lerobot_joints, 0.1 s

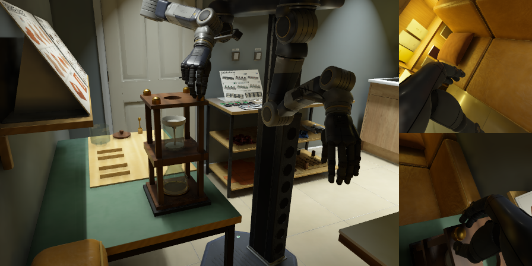R joints 1 104 -99 103 66 -65 75, 390 128 391, 0 -1 -100, 81 58 0, 33, tips 15 23 124, 24 71 126, 6 71 126, -10 41 61, -22 40 55. L joints 83 -6 -7 123 17 -84 -27, 224 481 237, 0 0 -100, -70 -72 0, 96, tips 15 12 123, 21 -106 124, 4 -106 125, -13 -107 122, -28 -104 102. Torso joints 765. Base. Camera 853 857 547, -51 -80 -32, -85 53 0
{"right_j1.pos": 1.2, "right_j2.pos": 104.4, "right_j3.pos": -98.8, "right_j4.pos": 102.7, "right_j5.pos": 66.0, "right_j6.pos": -65.4, "right_j7.pos": 75.2, "right_grip.pos": 34, "right_thumb_x.pos": 15.3, "right_thumb_y.pos": 22.8, "right_thumb_z.pos": 124.2, "right_index_x.pos": 23.8, "right_index_y.pos": 71.2, "right_index_z.pos": 125.9, "right_middle_x.pos": 6.5, "right_middle_y.pos": 70.6, "right_middle_z.pos": 125.5, "right_ring_x.pos": -10.0, "right_ring_y.pos": 41.4, "right_ring_z.pos": 61.3, "right_little_x.pos": -21.7, "right_little_y.pos": 40.2, "right_little_z.pos": 55.5, "left_j1.pos": 82.7, "left_j2.pos": -6.2, "left_j3.pos": -6.7, "left_j4.pos": 123.3, "left_j5.pos": 17.1, "left_j6.pos": -84.3, "left_j7.pos": -27.1, "left_grip.pos": 100, "left_thumb_x.pos": 15.0, "left_thumb_y.pos": 12.0, "left_thumb_z.pos": 123.1, "left_index_x.pos": 21.1, "left_index_y.pos": -105.7, "left_index_z.pos": 124.2, "left_middle_x.pos": 4.0, "left_middle_y.pos": -106.2, "left_middle_z.pos": 125.3, "left_ring_x.pos": -12.6, "left_ring_y.pos": -106.9, "left_ring_z.pos": 121.5, "left_little_x.pos": -28.2, "left_little_y.pos": -104.4, "left_little_z.pos": 102.2, "t1.pos": 765.2, "forward.pos": 0.0, "left.pos": 0.0, "turn_left.pos": 0.0}

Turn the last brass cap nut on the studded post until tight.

{"right_j1.pos": 7.8, "right_j2.pos": 103.4, "right_j3.pos": -98.1, "right_j4.pos": 101.6, "right_j5.pos": 75.3, "right_j6.pos": -50.9, "right_j7.pos": 47.0, "right_grip.pos": 35, "right_thumb_x.pos": 15.1, "right_thumb_y.pos": 22.3, "right_thumb_z.pos": 124.3, "right_index_x.pos": 23.6, "right_index_y.pos": 71.4, "right_index_z.pos": 125.9, "right_middle_x.pos": 6.5, "right_middle_y.pos": 70.7, "right_middle_z.pos": 125.5, "right_ring_x.pos": -10.0, "right_ring_y.pos": 41.0, "right_ring_z.pos": 62.8, "right_little_x.pos": -20.8, "right_little_y.pos": 39.7, "right_little_z.pos": 58.0, "left_j1.pos": 82.7, "left_j2.pos": -6.0, "left_j3.pos": -6.7, "left_j4.pos": 123.4, "left_j5.pos": 17.1, "left_j6.pos": -84.6, "left_j7.pos": -27.0, "left_grip.pos": 100, "left_thumb_x.pos": 15.0, "left_thumb_y.pos": 12.0, "left_thumb_z.pos": 123.1, "left_index_x.pos": 21.1, "left_index_y.pos": -105.7, "left_index_z.pos": 124.2, "left_middle_x.pos": 4.0, "left_middle_y.pos": -106.2, "left_middle_z.pos": 125.3, "left_ring_x.pos": -12.6, "left_ring_y.pos": -106.9, "left_ring_z.pos": 121.5, "left_little_x.pos": -28.2, "left_little_y.pos": -104.4, "left_little_z.pos": 102.2, "t1.pos": 763.8, "forward.pos": 0.1, "left.pos": 0.1, "turn_left.pos": 0.0}
